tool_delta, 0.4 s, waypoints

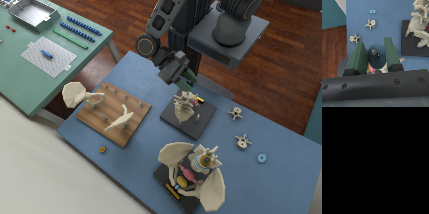R 63 487 302, 71 50 -50, -57 -1 -82, 31. Base. Camera 868, -7 91 41, 100 7 0

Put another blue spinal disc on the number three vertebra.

R454500527500500500470 B500500500
